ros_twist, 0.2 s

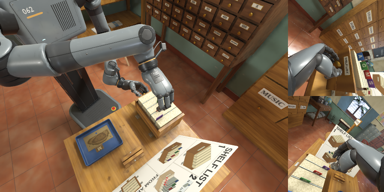R 678 47 236, 15 -3 -99, 93 -33 15, 19, tips 17 29 124, 25 64 125, 6 64 125, -14 65 121. L 525 121 60, 97 -26 -1, -23 -88 40, 30, tips 17 -24 124, 26 -70 125, 6 -70 124, -15 -71 121. Camera 792 -212 661, -35 45 -82, 77 64 2

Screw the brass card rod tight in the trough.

right_twist: {linear: {x: 0.000, y: 0.000, z: 0.000}, angular: {x: 0.00, y: 0.00, z: 0.00}}
right_gripper: {position: 0.019}
right_thumb: {thumb_x: 0.000, thumb_y: 0.000, thumb_z: 0.000}
right_index: {index_x: 0.000, index_y: 0.000, index_z: 0.000}
right_middle: {middle_x: 0.000, middle_y: 0.000, middle_z: 0.000}
right_ring: {ring_x: 0.000, ring_y: 0.000, ring_z: 0.000}
left_twist: {linear: {x: 0.000, y: 0.000, z: 0.000}, angular: {x: 0.00, y: 0.00, z: 0.00}}
left_gripper: {position: 0.029}
left_thumb: {thumb_x: 0.000, thumb_y: -0.007, thumb_z: -0.002}
left_index: {index_x: 0.001, index_y: 0.009, index_z: -0.003}
left_middle: {middle_x: 0.000, middle_y: 0.005, middle_z: 0.000}
left_ring: {ring_x: 0.000, ring_y: 0.005, ring_z: 0.000}
